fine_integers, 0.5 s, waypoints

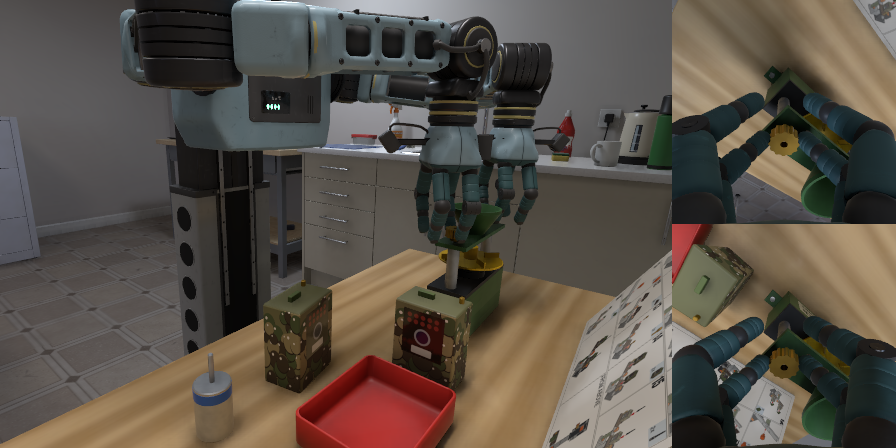R 487 -80 163, 0 0 -100, -67 75 0, 30, tips 19 -23 131, 19 23 131, -19 20 131, -19 -20 131. L 517 85 162, 0 0 -100, 66 -75 0, 30, tips 19 23 131, 19 -23 131, -19 -19 131, -19 19 131. Base. Camera 693 -576 298, -60 76 -25, 78 62 2
48747,-8043,16284,-11197,29340,-51,2986,1857,-2322,13083,1857,2284,13119,-1857,1952,13094,-1857,-2007,13141,51661,8529,16168,29340,11167,24,2957,1857,2270,13122,1857,-2307,13074,-1857,-1915,13062,-1857,1920,13058,0,0,0

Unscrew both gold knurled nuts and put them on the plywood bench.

49424,-8474,16289,-17333,26200,-42,3025,1857,-2358,13092,1857,2304,13125,-1857,993,12776,-1857,-1019,12804,50921,8995,16211,26215,17294,19,2998,1857,2239,13042,1857,-2337,13081,-1857,-1050,12779,-1857,1061,12776,-15,-7,0
